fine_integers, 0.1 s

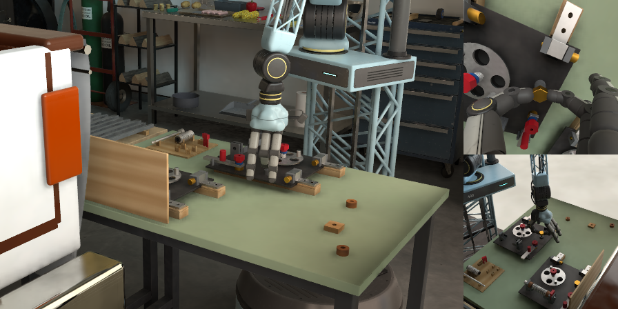R 463 211 57, -1 1 -100, 79 62 0, 20, tips 0 -24 157, 30 99 175, 0 19 159, -30 99 175. Base. Camera 1646 1549 674, -59 -75 -32, -79 61 2
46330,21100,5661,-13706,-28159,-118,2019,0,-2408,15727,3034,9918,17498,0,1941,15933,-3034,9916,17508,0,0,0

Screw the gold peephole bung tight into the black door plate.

46330,21122,5100,-13710,-28145,-146,570,0,-1696,15355,3034,9900,17508,0,671,15350,-3034,9902,17517,17,0,0
